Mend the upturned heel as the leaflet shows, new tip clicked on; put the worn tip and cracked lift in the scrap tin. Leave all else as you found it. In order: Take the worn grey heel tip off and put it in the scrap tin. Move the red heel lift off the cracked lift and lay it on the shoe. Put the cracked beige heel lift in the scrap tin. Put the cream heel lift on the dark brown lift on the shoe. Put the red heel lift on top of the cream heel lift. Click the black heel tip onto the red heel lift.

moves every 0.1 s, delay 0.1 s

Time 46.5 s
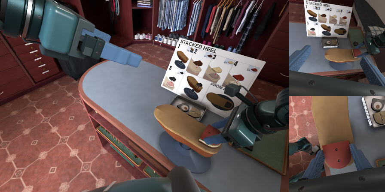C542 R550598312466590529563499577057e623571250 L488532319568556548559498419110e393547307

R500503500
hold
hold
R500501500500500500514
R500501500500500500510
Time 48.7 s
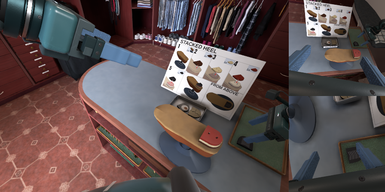C542 R598618326467591524560500580082e628568238 L488532319568556548559498419110e393547307

R527536513
R519526510
R512517507500500499503
R506508504
hold
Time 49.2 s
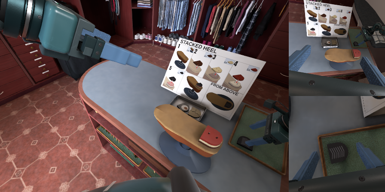C542 R607630330468592524559500580085e625572243 L488532319568556548559498419110e393547307

R500500500
hold
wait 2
R500511499500499500482
R500521498500498501479
R500522498
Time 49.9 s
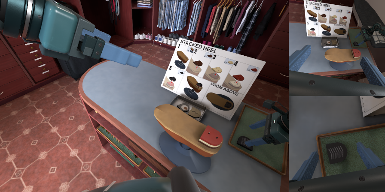C542 R607633330468592523559500581079e624574243 L488532319568556548559498419110e393547307

R500516499500499500500
R499513499
R500510500
R500506500
hold
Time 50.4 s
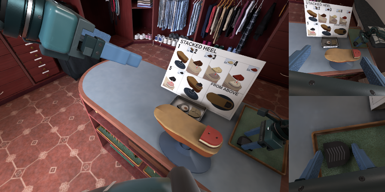C542 R607641329468592523558500582064e623576243 L488532319568556548559498419110e393547307

hold
R500500501500500500476
hold
R500500500
hold
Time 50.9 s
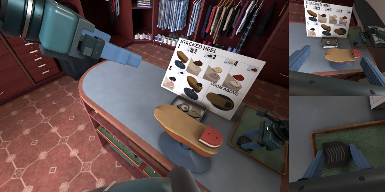C542 R607641329468592523558500582054e623576243 L488532319568556548559498419110e393547307

R500499500
R500497500
R500494500
R500490500
R500488500
